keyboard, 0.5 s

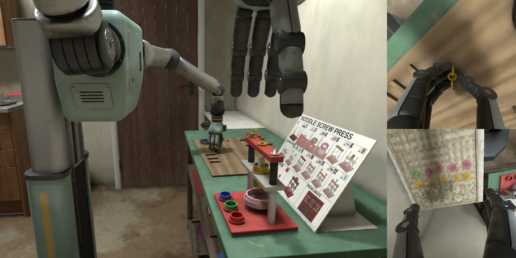R 81 29 314, 0 100 0, -1 0 100, 126, tips 0 -75 145, 23 74 147, 0 74 147, -23 74 147. L 120 441 1472, -1 100 -1, 57 1 82, 17, tips 0 20 145, 23 -8 147, 0 -16 147, -23 -7 148. Base. Camera 469, 0 22 98, 100 1 0

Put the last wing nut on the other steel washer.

L> x17 thumb 0 -14 -6 index 0 2 -3 middle 0 6 -3 ring 0 5 -4
